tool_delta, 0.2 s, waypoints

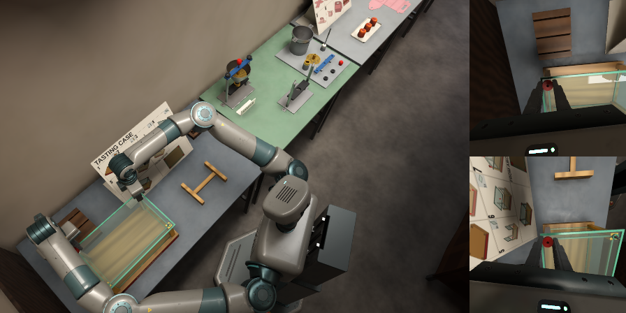R -321 1255 500, 0 100 0, 61 0 -79, 26. L -518 1254 273, 0 100 0, 61 0 79, 26. Base. Camera 1437, 5 87 48, 100 -6 0

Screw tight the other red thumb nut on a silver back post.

R500500500500500572474 L500501499500500572474 B500500500
